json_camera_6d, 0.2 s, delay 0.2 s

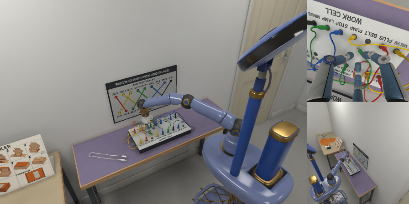R -21 209 1547, 23 77 59, -95 32 -4, 25, tips 0 -20 146, 18 10 147, -18 10 147. Base. Camera 1157, -6 -82 -57
{"arm": {"position": [-0.021, 0.209, 1.547], "rotation": [0.222, 0.546, -0.808, -0.946, 0.320, -0.044], "gripper": 0.025, "thumb": [0.000, -0.020, 0.146], "index": [0.018, 0.010, 0.147], "middle": [-0.018, 0.010, 0.147]}, "base": [0.000, 0.000, 0.000]}

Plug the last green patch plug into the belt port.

{"arm": {"position": [-0.025, 0.230, 1.560], "rotation": [0.256, 0.540, -0.802, -0.938, 0.339, -0.071], "gripper": 0.025, "thumb": [0.000, -0.020, 0.146], "index": [0.018, 0.010, 0.147], "middle": [-0.018, 0.010, 0.147]}, "base": [0.000, 0.000, 0.000]}
